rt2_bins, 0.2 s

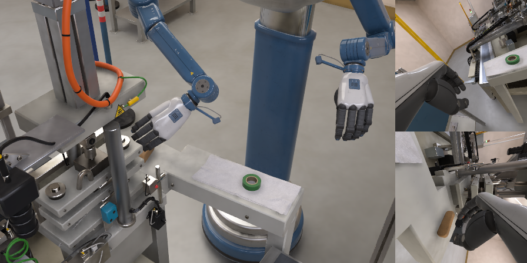R 788 -42 73, 15 -70 -70, 98 17 5, 47, tips 21 33 177, 30 101 178, 6 101 178, -18 102 173, -39 105 155. L 451 514 153, 19 9 -98, -87 -45 -21, 24, tips 21 -43 177, 30 -89 178, 6 -89 178, -18 -90 173, -39 -92 155. Camera 1650 828 1087, -62 -47 -63, -60 80 -1

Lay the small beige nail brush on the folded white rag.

0 131 131 126 108 130 139 133 128 123 128 128 133 128 128 133 128 128 133 128 128 133 128 128 128 128 128 128 128 210 128 128 128 128 128 128 128 128 128 128 128 128 128 128 128
